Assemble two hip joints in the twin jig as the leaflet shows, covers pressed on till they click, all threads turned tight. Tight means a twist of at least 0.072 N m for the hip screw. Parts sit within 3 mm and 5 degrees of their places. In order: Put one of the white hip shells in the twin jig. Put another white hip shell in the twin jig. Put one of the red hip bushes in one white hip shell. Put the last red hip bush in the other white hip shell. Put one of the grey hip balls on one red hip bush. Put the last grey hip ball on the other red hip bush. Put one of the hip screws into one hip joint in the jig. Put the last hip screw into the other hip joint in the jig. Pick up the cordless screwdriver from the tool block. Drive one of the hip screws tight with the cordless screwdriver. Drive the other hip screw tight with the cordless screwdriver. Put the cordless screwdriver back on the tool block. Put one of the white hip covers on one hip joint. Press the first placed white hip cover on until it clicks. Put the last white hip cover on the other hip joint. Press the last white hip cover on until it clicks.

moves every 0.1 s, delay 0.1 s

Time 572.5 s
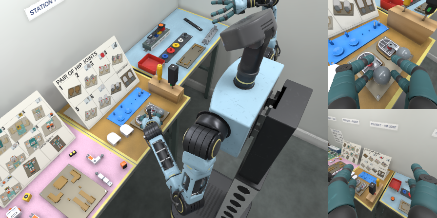C552 R555657514405529508506493600112t519434631i519566631m481566631r481434631e628714507 L485770451489562578598495518032t519524631i519476631m481473632r481526632e524742340

L500499499499492499500m500505499
L500499499499492499500m500505499
L500499499499492499500m500506499
L500499499499492499500r500495499
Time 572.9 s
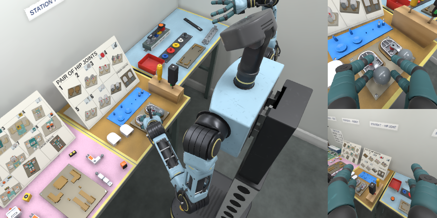C552 R555657514405529508506493600112t519434631i519566631m481566631r481434631e628714507 L485770451483563576596494527033t519525631i519476631m481473632r481525632e529743342

L500499499499492499500m500507499
L500499499499492499500r500494498
L500499499499492499500
L499499499499492499500m500507498
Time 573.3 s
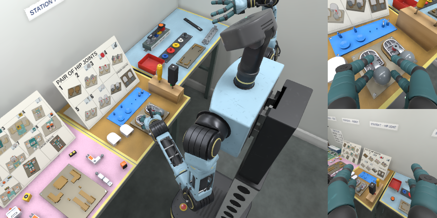C552 R555657514405529508506493600112t519434631i519566631m481566631r481434631e628714507 L485770451477564573593493535033t519525631i519476631m481474632r481526631e533744344

L500499498499494499500m500508498
Lr500493499
hold
L500500499m500508498
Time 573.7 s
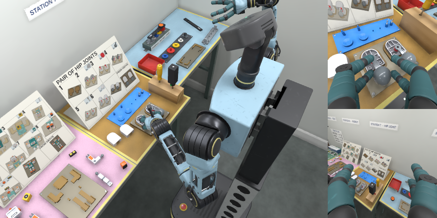C552 R555657514405529508506493600112t519434631i519566631m481566631r481434631e628714507 L485770451474565571591493541033t519525631i519476631m481474631r481526631e537744346

Lr500492498
hold
Lm500508498
L500502499m500509498r500491498
L500505499500499500500
L500506499e499500500
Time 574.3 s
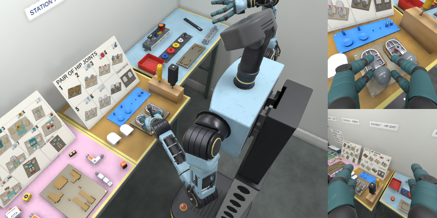C552 R555657514405529508506493600112t519434631i519566631m481566631r481434631e628714507 L485770451473566571591493541033t519525631i519476631m481475631r481526631e537744347

L500506499t500506499i500494500m500503498r500497498e498500499
L500504499t500508499i500492500m500500498r500500498
L500502499500500500500t500506500m500499499r500501499
Lm500498499r500502499
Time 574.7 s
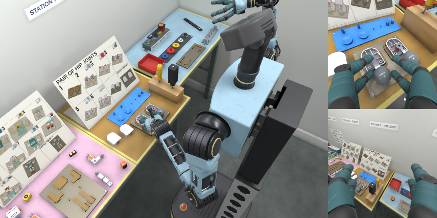C552 R555657514405529508506493600112t519434631i519566631m481566631r481434631e628714507 L485772451473566570590493542041t519529631i519472631m481474631r481526631e537744346

Lm500498500r500502500
Lm500497500r500503500
Lm500496501r500504501
hold
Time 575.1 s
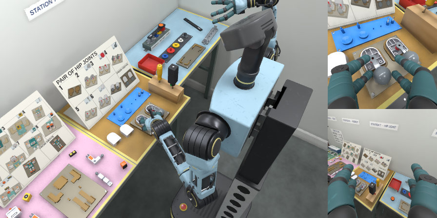C552 R555657514405529508506493600112t519434631i519566631m481566631r481434631e628714507 L485772451473566570591493542047t519532631i519468631m481472630r481529630e537744346

hold
L500491499
L500482500
L497477509502499502500
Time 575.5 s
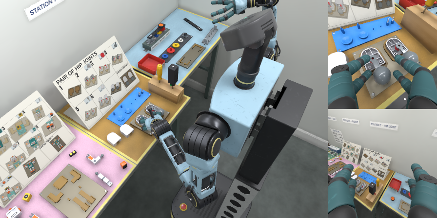C552 R555657514405529508506493600112t519434631i519566631m481566631r481434631e628714507 L485771451473566570591493542047t519532631i519468631m481469631r481532631e537744347

L494478517504498503500e495503515
L495484517e478502505
Le458498490
Le443493479
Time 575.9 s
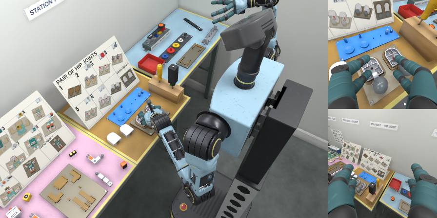C552 R555657514405529508506493600112t519434631i519566631m481566631r481434631e628714507 L483764456470563572590494543047t519532631i519468631m481469631r481532631e535745350

L499499499e436488476
Le435483479
Le436478483
Lt500499500i500501500m500501500r500499500e438474488
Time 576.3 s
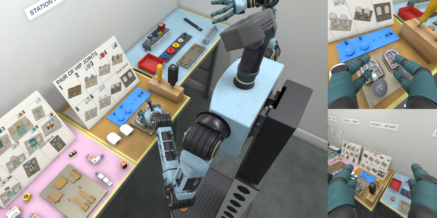C552 R555657514405529508506493600112t519434631i519566631m481566631r481434631e628714507 L483764457469562572590494544047t519532631i519468631m481469631r481532631e516742344

L495502511502499501500t500488500i500512500m500512500r500488500e453482503
L489505531506498504500e475496524
L483507549509497506500t500488500i500512500m500512500r500488500
L481507561510496508500i500505500m500505500r500495500
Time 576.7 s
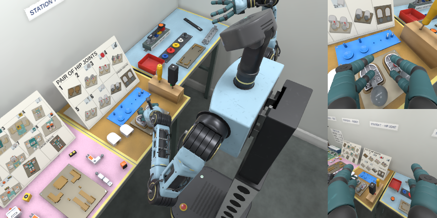C552 R555657513405529508506493600112t519434631i519566631m481566631r481434631e628714507 L481765462467559573589495545028t519521631i519477631m481478631r481523631e501737344

L480506565511496509500i500504500m500504500r500495500
L480506566511495509500t500497499i500504499m500504499r500496499e516507562
L480506565511495509500t500493498i500510497m500511497r500489497
L481506563510495509500t500499500i500501500m500501500r500499500
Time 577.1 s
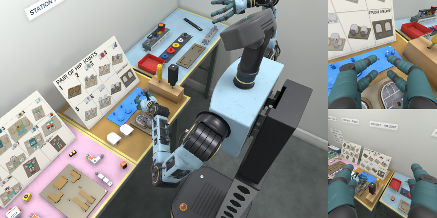C552 R555657514405529508506493600112t519434631i519566631m481566631r481434631e628714507 L473767483458547577587497549017t519516631i519483630m481483631r481517631e504741362

L485508554509496508500t500502501i500499501
L490511541507498506500
L496510525505499504500t500502500
L499507512
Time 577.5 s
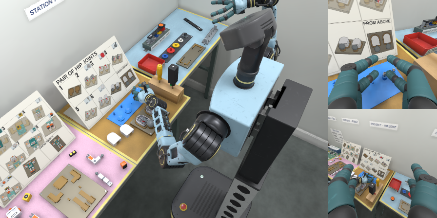C552 R555657514405529508506493600112t519434631i519566631m481566631r481434631e628714507 L468770501451536579585500553016t519516631i519484631m481484631r481516631e510739381

L501503504
hold
hold
hold
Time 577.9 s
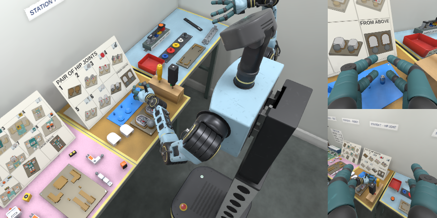C552 R555657514405529508506493600112t519434631i519566631m481566631r481434631e628714507 L467771503450534580585500553017t519517631i519484631m481484631r481516631e513739386

hold
hold
hold
L501499498
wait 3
L500504499
L501509498t500496500i500505500m500504500r500496500
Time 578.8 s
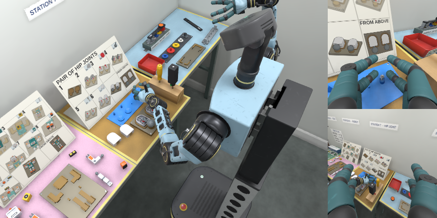C552 R555657514405529508506493600112t519434631i519566631m481566631r481434631e628714507 L468771503450534580585500553017t519517631i519484631m481484631r481516631e513739385

L501509498
Lt500495500m500504500r500496500
Lt500495500i500505500m500504500r500496500
Lt500495500i500505500m500504500r500496500
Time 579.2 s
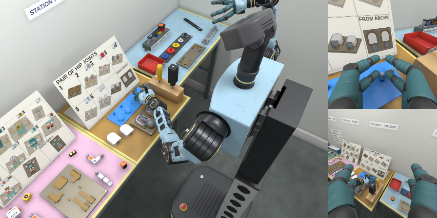C552 R555657514405529508506493600112t519434631i519566631m481566631r481434631e628714507 L468774503450534580585500553009t519513631i519488631m481487631r481513631e515739386

Lt500495500i500505500m500504500r500496500
Lt500495500i500505500m500499500r500501500
Lt500500499i500501499m500502499r500498499
Lt500498498i500505497m500507497r500493497
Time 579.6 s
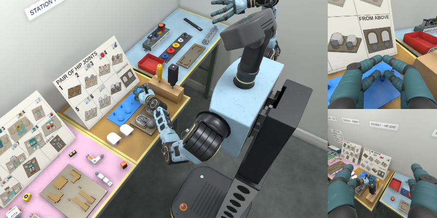C552 R555657514405529508506493600112t519434631i519566631m481566631r481434631e628714507 L468774502450534580585500553000t519507631i519493631m481489631r481511632e515739386

L500496499t500495497i500510495m500512495r500488495
L501492499t500493497i500511494m500514494r500486494
L501486499t500499500i500502499m500505498r500495498
L500482499
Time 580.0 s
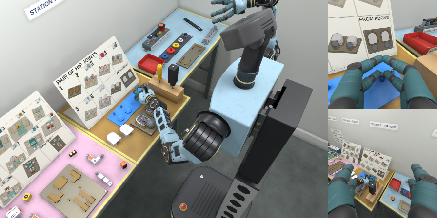C552 R555657514405529508506493600112t519434631i519566631m481566631r481434631e628714507 L468773503450534580585500553000t519506630i519495630m481490631r481510631e514739386

L500480498e489499495
L500480499
L500485499
hold
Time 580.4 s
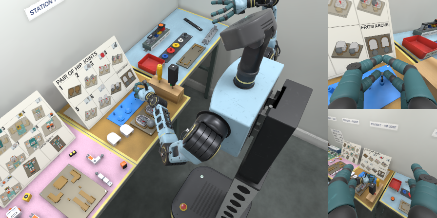C552 R555657514405529508506493600112t519434631i519566631m481566631r481434631e628714507 L468768502450534580585500553000t519507630i519494630m481489631r481511631e512739384

hold
hold
hold
L506497490
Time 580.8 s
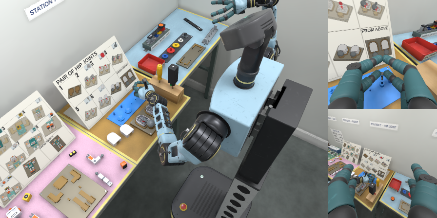C552 R555657514405529508506493600112t519434631i519566631m481566631r481434631e628714507 L468766503450534580585500553000t519507630i519494630m481489631r481511631e511739384

L512495481
L520493469
L527491460e510513459
L532489453e513512452
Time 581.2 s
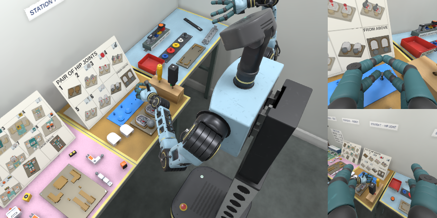C552 R555657514405529508506493600112t519434631i519566631m481566631r481434631e628714507 L472764497450534580585500553000t519507630i519494630m481489631r481511631e512741379

L535488450e515510449
L534488449e518507450
L533490452e519504453
L526498463e517502464
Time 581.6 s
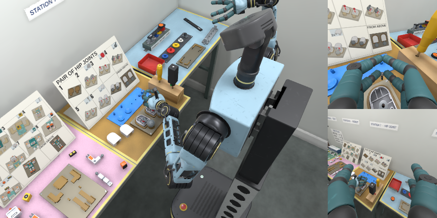C552 R555657514405529508506493600112t519434631i519566631m481566631r481434631e628714507 L483761481451534580585500553000t519507630i519494630m481489631r481511631e516744363

L517506475
L509508486
hold
hold
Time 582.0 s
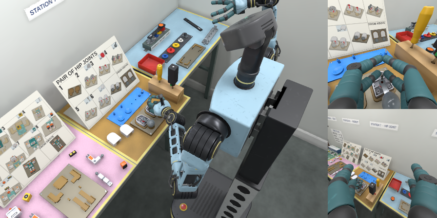C552 R555657514405529508506493600112t519434631i519566631m481566631r481434631e628714507 L488762473450534580585500553000t519507630i519494630m481489631r481511631e521745353

hold
hold
L501503499
L501506499
L501507499
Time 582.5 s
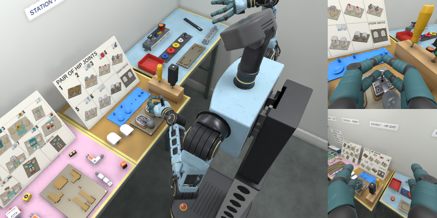C552 R555657514405529508506493600112t519434631i519566631m481566631r481434631e628714507 L488762473450534580585500553000t519507630i519494630m481489631r481511631e522745352

L501507499
L500507498
L500507498
L500508498
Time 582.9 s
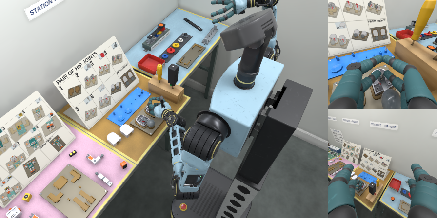C552 R555657514405529508506493600112t519434631i519566631m481566631r481434631e628714507 L488765473450534580585500553000t519507630i519494630m481489631r481511631e523745353

L500509499
L500508499t500501500i500499500m500502499r500498499
Lt500506501i500494501m500498500r500502500
Lt500509501i500490501m500494500r500505500
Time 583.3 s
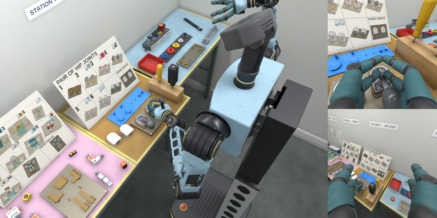C552 R555657514405529508506493600112t519434631i519566631m481566631r481434631e628714507 L488768473450534580585500553000t519507630i519493630m481489631r481511631e524745353

Lr500506500
hold
Lr500502500
hold
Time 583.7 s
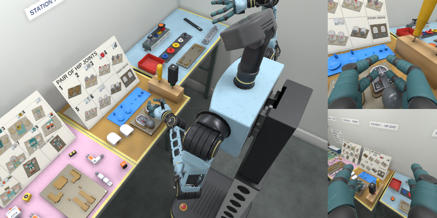C552 R555657514405529508506493600112t519434631i519566631m481566631r481434631e628714507 L488768473450534580585500553015t519516631i519484631m481484631r481516631e524745353

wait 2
Le491499500
Le478497499
L500499499e467494499
L500498499e462492500
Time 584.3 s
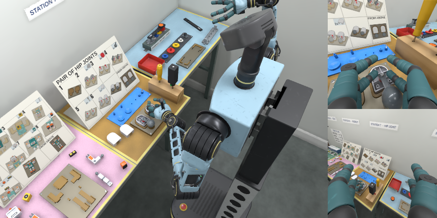C552 R555657514405529508506493600112t519434631i519566631m481566631r481434631e628714507 L489768473450534580585500553017t519516631i519484631m481483631r481517631e522745353

L500494498e470493500
L499490500e480495502
L496486507500499500500e488498510
L492486518500498500500
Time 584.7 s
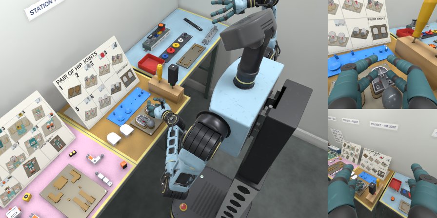C552 R555657514405529508506493600112t519434631i519566631m481566631r481434631e628714507 L488767473450534580585500553017t519516631i519484631m481483631r481517631e512743353

L484493533500497500500
L478501546500496500500e496498550
L475507554500496500500e493493559
L474509557500496500500e495488564
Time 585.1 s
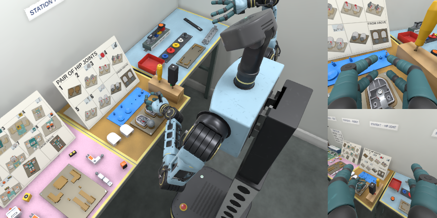C552 R555657514405529508506493600112t519434631i519566631m481566631r481434631e628714507 L484764482448534578583500556017t519516631i519484631m481483631r481517631e510743362

L474509556500496500500e498484565
L475510553500496499500e502480564
L481511542500497499500e504481553
L488512529500498499500e505483540
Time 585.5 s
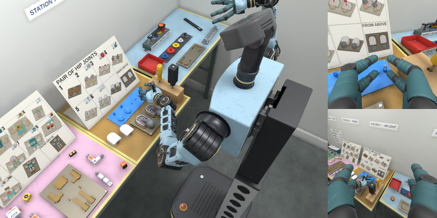C552 R555657514405529508506493600112t519434631i519566631m481566631r481434631e628714507 L475768500444534575580500560017t519516631i519484631m481483631r481517631e509738383

L494509515e504489524
L498505506e502494513
hold
hold
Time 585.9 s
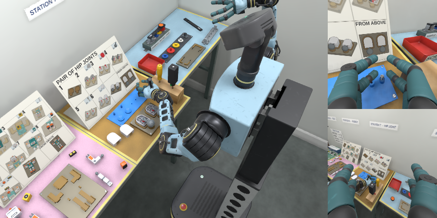C552 R555657514405529508506493600112t519434631i519566631m481566631r481434631e628714507 L472771508442534574579500561017t519516631i519484631m481483631r481517631e510734393

hold
hold
L500505499
L500510498t500494500i500505500m500504500r500495500
L500509498
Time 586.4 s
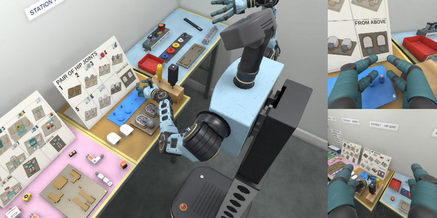C552 R555657514405529508506493600112t519434631i519566631m481566631r481434631e628714507 L472772508443534574579500561017t519516631i519484631m481483631r481517631e511734393

Lt500494499i500505500m500504500r500495500
Lt500494499i500505500m500504500r500495500
Lt500494500i500505500m500504500r500495500
L500500499i500505500m500505500r500495500
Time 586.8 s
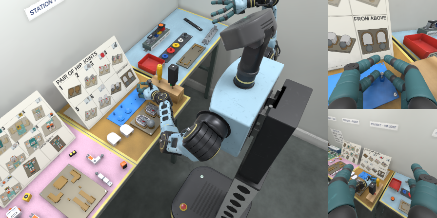C552 R555657514405529508506493600112t519434631i519566631m481566631r481434631e628714507 L472774508443534574579500561004t519509631i519489631m481487631r481511631e511734394

L500499499t500497500i500505500m500499500r500500499
L500496499i500503499m500504499r500496498
L500493499t500496497i500507496m500509496r500491496
L500487499t500497498i500504497m500506497r500493498
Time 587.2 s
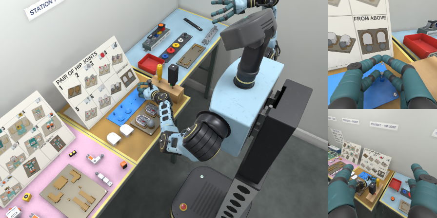C552 R555657514405529508506493600112t519434631i519566631m481566631r481434631e628714507 L472774508443534574579500561000t519506632i519492632m481488632r481511631e511734394

L500482499r500494498
L500479498m500505498
L500479498e504504497
L500485498
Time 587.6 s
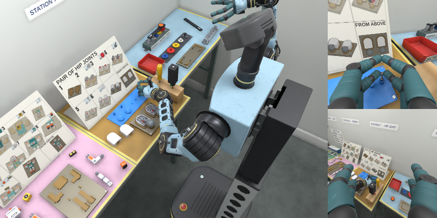C552 R555657514405529508506493600112t519434631i519566631m481566631r481434631e628714507 L472769508443534574579500561000t519505631i519492630m481489631r481510631e510734393

hold
L500496499500499501500
hold
hold
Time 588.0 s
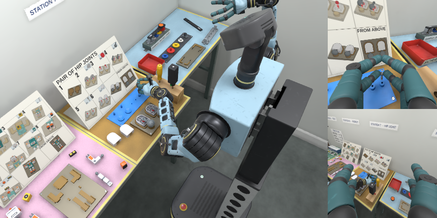C552 R555657514405529508506493600112t519434631i519566631m481566631r481434631e628714507 L472766508443534574579500561000t519505631i519492630m481488631r481510631e512735392

hold
L501497488t500498499
L503496475
L504494457
